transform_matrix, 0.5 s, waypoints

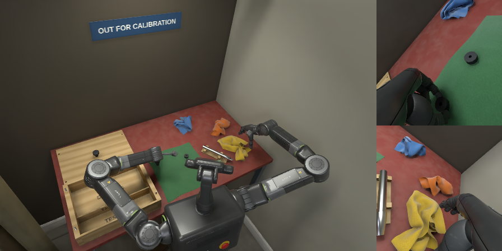R 404 -473 999, 0 0 -100, 100 0 0, 96, tips 15 -12 123, 21 106 124, 4 106 125, -13 107 122, -28 104 102. L 523 33 867, 0 0 -100, -97 26 0, 13, tips 15 -27 124, 15 -65 125, 6 -44 67, -10 -40 59, -21 -39 53. Base. Camera -317 306 2026, 64 -34 -69, -39 -91 9
right matrix: 0.000 1.000 -0.002 0.404 1.000 0.000 0.002 -0.473 0.002 -0.002 -1.000 0.999; gripper: 0.096; thumb: 0.015 -0.012 0.123; index: 0.021 0.106 0.124; middle: 0.004 0.106 0.125; ring: -0.013 0.107 0.122; little: -0.028 0.104 0.102
left matrix: -0.262 -0.965 0.003 0.523 -0.965 0.262 -0.001 0.033 0.001 -0.003 -1.000 0.867; gripper: 0.013; thumb: 0.015 -0.027 0.124; index: 0.015 -0.065 0.125; middle: 0.006 -0.044 0.067; ring: -0.010 -0.040 0.059; little: -0.021 -0.039 0.053
base: 0.000 0.000 0.000

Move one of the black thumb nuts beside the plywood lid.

right matrix: 0.000 1.000 -0.001 0.404 1.000 0.000 0.001 -0.473 0.001 -0.001 -1.000 0.999
left matrix: -0.231 -0.973 0.001 0.547 -0.973 0.231 0.001 0.044 -0.001 -0.001 -1.000 0.901; gripper: 0.000; thumb: 0.016 -0.037 0.121; index: 0.017 -0.056 0.123; middle: 0.006 -0.045 0.063; ring: -0.010 -0.042 0.057; little: -0.021 -0.040 0.052
